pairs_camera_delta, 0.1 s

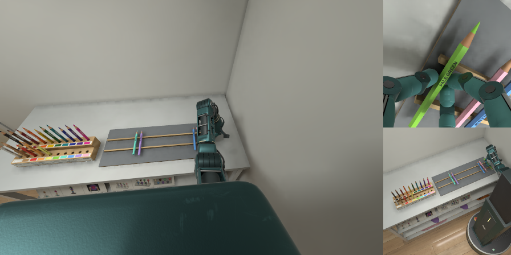R 98 56 826, -14 62 77, -98 0 -17, 10, tips 0 -21 153, 8 4 153, -8 5 153. Base. Head 85 52. Camera 717, 0 -62 -79

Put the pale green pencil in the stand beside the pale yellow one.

position x=+0 y=+0 z=+0 grip=-10 thumb thumb_x=+0 thumb_y=+7 thumb_z=-3 index index_x=-2 index_y=-1 index_z=-2 middle middle_x=+2 middle_y=-1 middle_z=+0 | head pan=-0.1 tilt=+0.0
